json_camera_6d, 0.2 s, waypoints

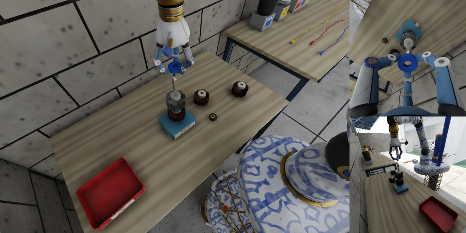R 1 -155 505, 5 55 83, -80 -47 36, 38, tips 0 -27 146, 23 14 146, -24 14 146. Base. Camera 669, -5 -55 -83
{"arm": {"position": [0.001, -0.155, 0.505], "rotation": [-0.593, 0.686, -0.422, -0.804, -0.471, 0.364], "gripper": 0.038, "thumb": [0.000, -0.027, 0.146], "index": [0.023, 0.014, 0.146], "middle": [-0.024, 0.014, 0.146]}, "base": [0.000, 0.000, 0.000]}

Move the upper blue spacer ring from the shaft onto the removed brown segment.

{"arm": {"position": [0.053, -0.205, 0.533], "rotation": [-0.586, 0.690, -0.425, -0.809, -0.465, 0.360], "gripper": 0.024, "thumb": [0.000, -0.020, 0.144], "index": [0.015, 0.009, 0.143], "middle": [-0.014, 0.008, 0.143]}, "base": [0.000, 0.000, 0.000]}
